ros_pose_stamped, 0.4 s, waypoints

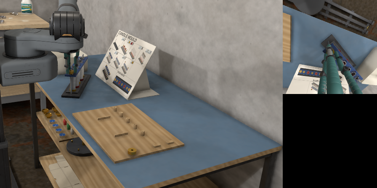R 346 349 142, 0 1 -100, -88 48 1, 30. Base. Camera -216 -1269 693, 48 80 -37, 87 -50 5
pose: {position: {x: 0.3457, y: 0.3495, z: 0.1424}, orientation: {x: 0.510, y: -0.860, z: -0.004, w: 0.000}}
gripper: {position: 0.0297}
base: {forward: 0.0000, left: 0.0000, turn_left: 0.000}

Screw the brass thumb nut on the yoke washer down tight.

pose: {position: {x: 0.3457, y: 0.3495, z: 0.1426}, orientation: {x: 0.501, y: -0.866, z: -0.004, w: 0.000}}
gripper: {position: 0.0201}
base: {forward: 0.0000, left: -0.0002, turn_left: 0.000}
